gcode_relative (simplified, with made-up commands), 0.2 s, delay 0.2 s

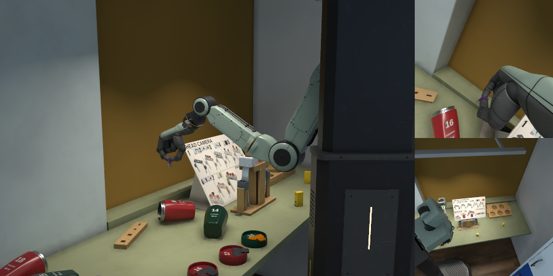R 346 572 1001, 5 10 -99, 47 88 11, 0, tips 22 44 128, 25 63 130, 8 54 76, -14 51 67. Base. Camera -1144 350 1327, 99 5 -16, 5 -100 -1

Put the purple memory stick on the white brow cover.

G91 G1 X25.8 Y-36.2 Z11.6 A0.4 B0.0 C-2.6 S0.4
